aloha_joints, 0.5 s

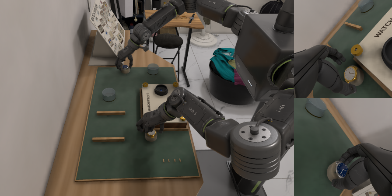R joints 98 59 -122 89 84 -28 17, 589 -317 856, 0 0 -100, 94 33 0, 39, tips 12 12 105, 20 63 105, 5 63 105, -8 35 50, -18 34 45. L joints 94 47 -113 123 42 -61 83, 484 124 877, 0 0 -100, -98 19 0, 58, tips 12 -4 105, 20 -74 105, 5 -75 105, -8 -34 55, -18 -32 50. Torso joints 685. Base. Camera 552 685 1539, -6 -74 -67, -100 6 3
[1.646, 0.824, -1.977, 2.154, 0.733, -1.068, 1.441, 0.72, 0.012, -0.004, 0.105, 0.020, -0.074, 0.105, 0.005, -0.075, 0.105, -0.008, -0.034, 0.055, -0.018, -0.032, 0.050, 1.714, 1.024, -2.133, 1.556, 1.459, -0.497, 0.294, 0.48, 0.012, 0.012, 0.105, 0.020, 0.063, 0.105, 0.005, 0.063, 0.105, -0.008, 0.035, 0.050, -0.018, 0.034, 0.045, 0.685, 0.000, 0.000, 0.000]

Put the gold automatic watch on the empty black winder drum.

[1.611, 0.801, -2.012, 2.129, 0.668, -1.044, 1.484, 0.70, 0.012, -0.004, 0.105, 0.020, -0.073, 0.105, 0.005, -0.074, 0.105, -0.008, -0.034, 0.056, -0.018, -0.033, 0.051, 1.878, 1.101, -2.075, 1.745, 1.557, -0.678, 0.172, 0.30, 0.013, 0.020, 0.104, 0.020, 0.060, 0.105, 0.005, 0.058, 0.104, -0.008, 0.036, 0.048, -0.018, 0.034, 0.045, 0.684, 0.000, 0.000, 0.000]
